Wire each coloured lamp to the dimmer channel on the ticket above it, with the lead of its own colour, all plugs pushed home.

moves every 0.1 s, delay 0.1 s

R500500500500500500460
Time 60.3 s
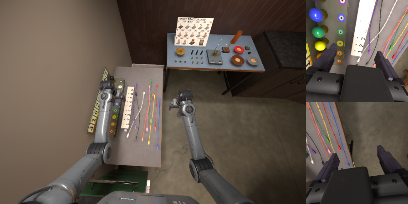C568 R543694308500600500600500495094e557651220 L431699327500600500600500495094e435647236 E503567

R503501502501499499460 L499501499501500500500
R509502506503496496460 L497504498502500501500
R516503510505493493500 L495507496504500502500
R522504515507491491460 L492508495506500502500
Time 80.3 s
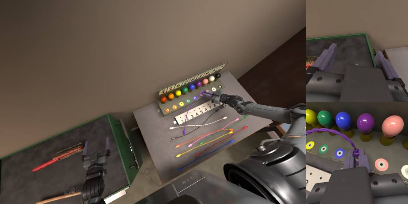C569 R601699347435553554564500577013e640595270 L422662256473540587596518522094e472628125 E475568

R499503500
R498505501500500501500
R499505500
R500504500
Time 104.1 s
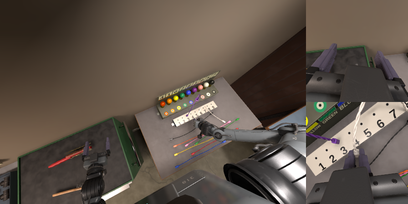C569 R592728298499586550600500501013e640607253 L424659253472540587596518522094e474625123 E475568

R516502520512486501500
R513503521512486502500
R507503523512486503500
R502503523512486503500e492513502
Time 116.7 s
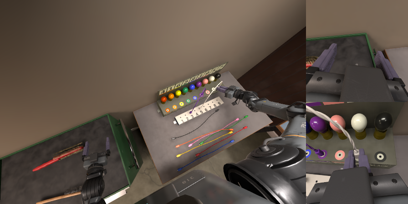C569 R631698359450557566580500560013e639596272 L422662256473540587596518522094e472628125 E475568

R498506505502500501500
hold
hold
R501500500500500500500
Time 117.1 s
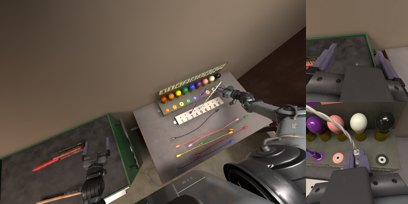C569 R630700361450554568580500560013e635604272 L422662256473540587596518522094e472628125 E475568

hold
hold
R499501499
R498503499501500501500
R499504499
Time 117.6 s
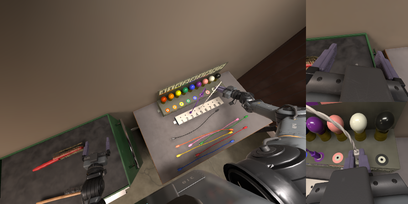C569 R630700361450554568580500560013e635604272 L422662256473540587596518522094e472628125 E475568

R499505499
R500506499499500499500
R500507499
R499511496498500499500
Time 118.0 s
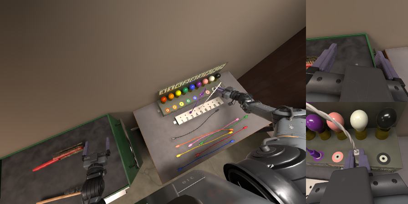C569 R630702361449553568580500560013e634606271 L422662256473540587596518522094e472628125 E475568

R497515494497500498500
R497517492496500498500
R496518491495500498500
hold
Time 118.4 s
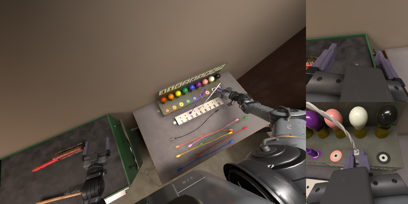C568 R631703362451554568581499559013e633607272 L423661259473540588596518521094e472627127 E475568

R497514492
R498509495498500500500
R499503498499500501500
R499501499499500501500
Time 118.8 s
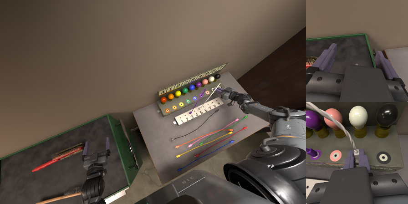C568 R631703362450553568581499559013e633608272 L423661259473540588596518521094e472627127 E475568

hold
hold
R499501499500500500513
hold
hold
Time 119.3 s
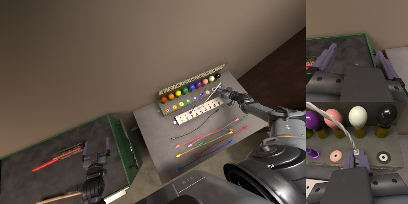C569 R630704361450553568580500560013e632609271 L422662256473540587596518522094e472628125 E475568

hold
hold
hold
hold
hold
